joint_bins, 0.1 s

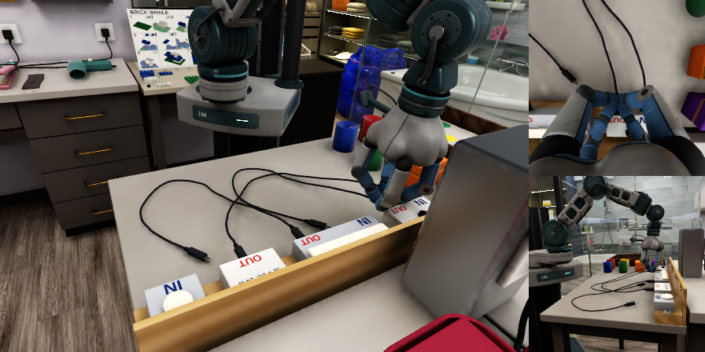R joints -21 -37 36 86 -2 63 -27, 431 424 57, -6 -6 -100, 4 100 -6, 4, tips 0 -10 153, 8 0 151, 0 14 155, -14 0 155. Torso joints 576. Base. Camera 908 334 360, -83 -20 -53, -26 96 5

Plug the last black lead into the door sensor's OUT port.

128 128 128 128 128 128 128 0 128 128 128 128 128 128 128 128 128 128 128 128 128 128 128 128
